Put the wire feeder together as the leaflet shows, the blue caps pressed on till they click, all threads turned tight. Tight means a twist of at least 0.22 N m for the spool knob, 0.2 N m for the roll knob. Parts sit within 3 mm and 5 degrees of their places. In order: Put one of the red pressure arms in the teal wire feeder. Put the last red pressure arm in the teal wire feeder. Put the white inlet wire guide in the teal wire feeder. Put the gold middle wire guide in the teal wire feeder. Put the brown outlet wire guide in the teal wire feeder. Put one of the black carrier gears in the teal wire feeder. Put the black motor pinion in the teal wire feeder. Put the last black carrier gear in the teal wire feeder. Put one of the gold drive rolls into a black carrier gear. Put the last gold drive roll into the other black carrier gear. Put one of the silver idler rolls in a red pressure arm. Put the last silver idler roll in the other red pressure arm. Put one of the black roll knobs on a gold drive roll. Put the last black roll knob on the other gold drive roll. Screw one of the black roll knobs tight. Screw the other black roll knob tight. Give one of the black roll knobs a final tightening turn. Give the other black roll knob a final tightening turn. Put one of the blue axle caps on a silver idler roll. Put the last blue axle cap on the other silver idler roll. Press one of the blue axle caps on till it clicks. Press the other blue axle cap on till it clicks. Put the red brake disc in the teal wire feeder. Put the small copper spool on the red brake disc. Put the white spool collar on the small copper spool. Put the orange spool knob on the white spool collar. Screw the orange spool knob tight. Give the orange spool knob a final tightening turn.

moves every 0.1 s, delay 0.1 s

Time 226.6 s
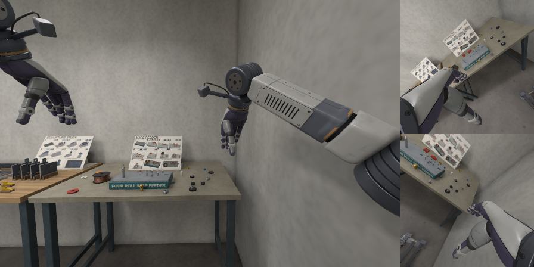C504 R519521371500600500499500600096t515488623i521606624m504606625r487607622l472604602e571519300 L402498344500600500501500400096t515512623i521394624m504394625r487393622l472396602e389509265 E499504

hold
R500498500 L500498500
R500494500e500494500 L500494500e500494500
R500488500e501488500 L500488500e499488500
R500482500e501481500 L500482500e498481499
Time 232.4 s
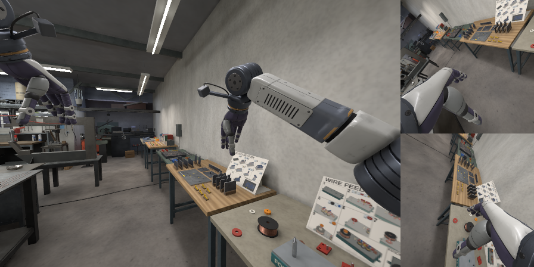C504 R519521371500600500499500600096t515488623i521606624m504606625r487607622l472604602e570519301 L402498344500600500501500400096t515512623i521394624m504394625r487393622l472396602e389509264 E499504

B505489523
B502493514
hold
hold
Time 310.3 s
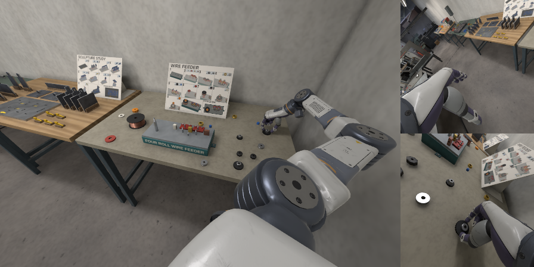C540 R589623405501600500412501547016t515525624i515569625m506543574r490540566l479539560e598568318 L347485224500600500581500441096t515512623i521394624m504394625r487393622l472396602e402496166 E445540

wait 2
Rt500505500i500496500
hold
Ri500496500
Rt500504500i500501500
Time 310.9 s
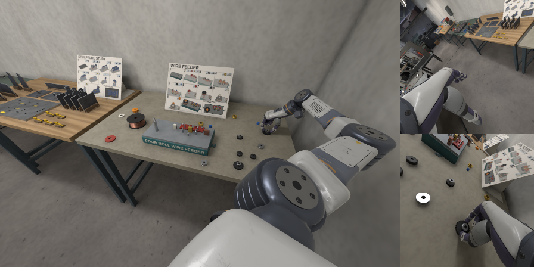C540 R588623405501600500412501547012t515528624i515567625m506543574r490540566l479539560e598568318 L347485224500600500581500441096t515512623i521394624m504394625r487393622l472396602e402496166 E445540

hold
Rt500499500i500499500
Rt500503499i500493499m500500499r500500499
Rt500507498i501489498m500500497r500500497l500500498
Rt501510497i502488497l501500497
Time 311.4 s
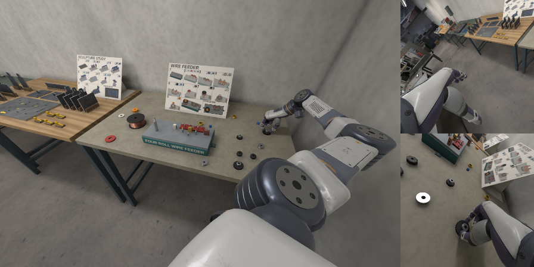C540 R588623405501600500412501547010t515530624i515566625m506543574r490540566l479539559e598568318 L347485224500600500581500441096t515512623i521394624m504394625r487393622l472396602e402496166 E445540

Rm500500497r500500497
R498493500t502511497i502488497m500500497r500500497l501501497
R495481500m500500497r500500497
R482469498t501508498m500500497r500500497l500500498
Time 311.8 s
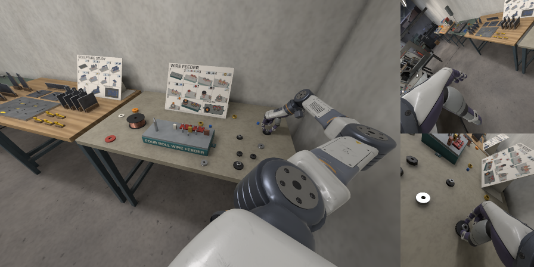C540 R588622405501600500412501547006t515532623i516562625m507543570r490540562l479539556e598568318 L347485224500600500581500441096t515512623i521394624m504394625r487393622l472396602e402496166 E445540

R464462495500499500500t500509498m500500497r500500497l500500498
R446462493i501491497m500500497l500500498
R436468492t501510497m500500497r500501498l500501498
R431475491
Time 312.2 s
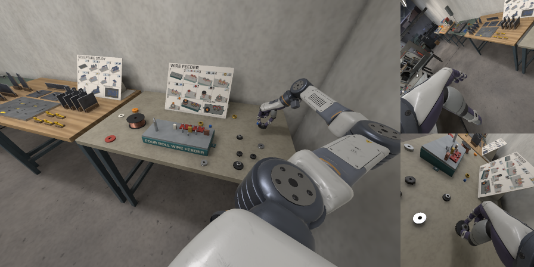C540 R576609404501600500411501546006t515532624i516562625m507544566r490540559l479540553e600564315 L347485224500600500581500441096t515512623i521394624m504394625r487393622l472396602e402496166 E445540

R429479491m500501498r500501498l500501499
R428482491499499501500
R428485491e491496517
R427487491i501490497m500501499r499501499l500501499
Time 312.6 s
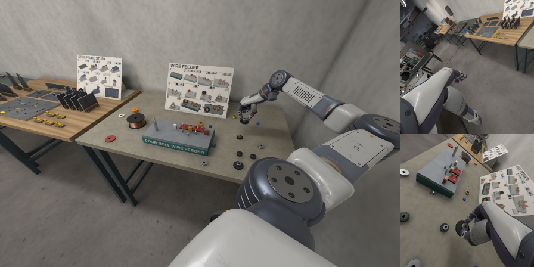C540 R545600401501600500411501546006t515533624i516562625m507544564r490541557l478541552e598559319 L347485224500600500581500441096t515512623i521394624m504394625r487393622l472396602e402496166 E445540

R427489491
R427491491
R426493491
R426495491500499501500
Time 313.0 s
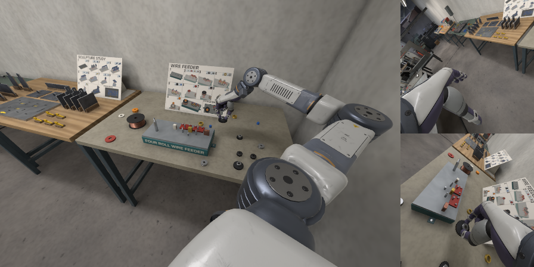C540 R517596397501600499411501545006t515533624i515562625m507545563r490542556l478542551e592557330 L347485224500600500581500441096t515512623i521394624m504394625r487393622l472396602e402496166 E445540

R425498491
R430501491
R435504492
R448507493
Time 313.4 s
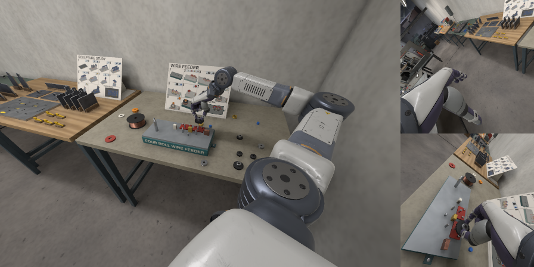C540 R489596394500600499411501545006t515533624i515562625m507545563r490542556l478542551e578556344 L347485224500600500581500441096t515512623i521394624m504394625r487393622l472396602e402496166 E445540

R463509495
R479509497
R490509499
R496507500
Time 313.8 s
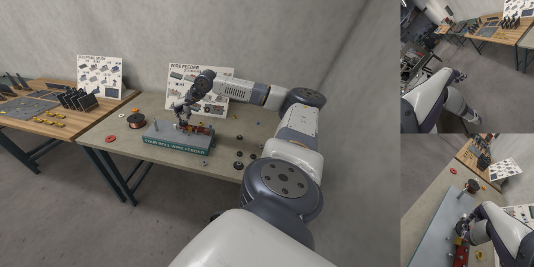C540 R475599392500600499411501545006t515533624i515562625m507545563r490542556l478542551e572556349 L347485224500600500581500441096t515512623i521394624m504394625r487393622l472396602e402496166 E446540

hold
hold
hold
hold
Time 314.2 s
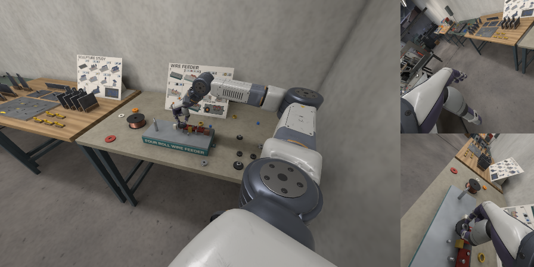C540 R474601393500600499411500545006t515533624i515562625m507545563r490542556l478542551e571557349 L347485224500600500581500441096t515512623i521394624m504394625r487393622l472396602e402496166 E445540

hold
R500501499501500500500
R500503498502500499500
R500504498502500499500
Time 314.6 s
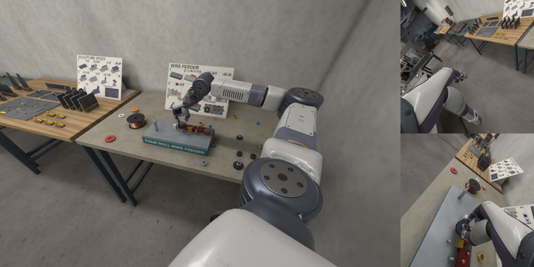C540 R474601392500600500411500545006t515533624i515562625m507545563r490542556l478542551e571557349 L347485224500600500581500441096t515512623i521394624m504394625r487393622l472396602e402496166 E445540

R500505499
R500505500
R500506500
R500505500
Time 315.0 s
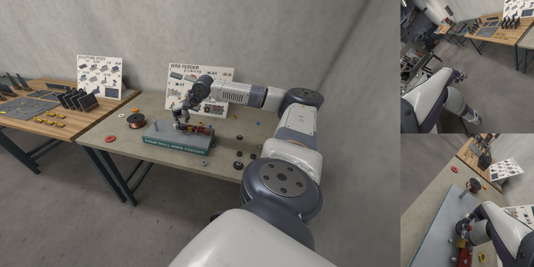C540 R474603392501600502411500545006t515533624i515562625m507545563r490542556l478542551e572557349 L347485224500600500581500441096t515512623i521394624m504394625r487393622l472396602e402496166 E445540

R500506500
R500505500
R500505500
R500505500
